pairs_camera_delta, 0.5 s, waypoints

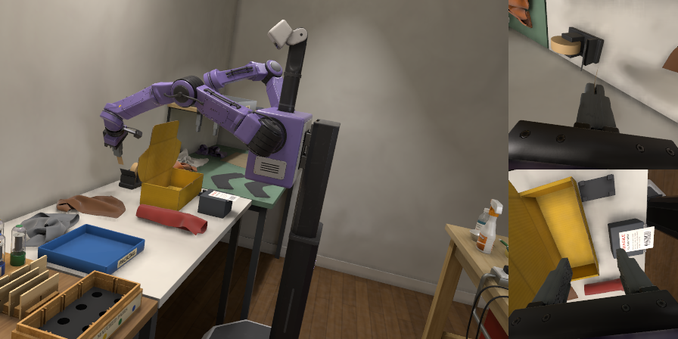R -199 -161 1683, -17 96 21, 96 21 -18, 65. L -547 -68 1619, -17 63 76, -28 71 -65, 2. Base. Camera 554, 17 -96 -22

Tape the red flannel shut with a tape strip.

R: position x=+0 y=+0 z=+0 | L: position x=+2 y=+15 z=-102 rotation rx=+0.4 ry=+0.1 rz=-0.2 grip=+1 | base forward=+0 left=+0 turn_left=+0.0
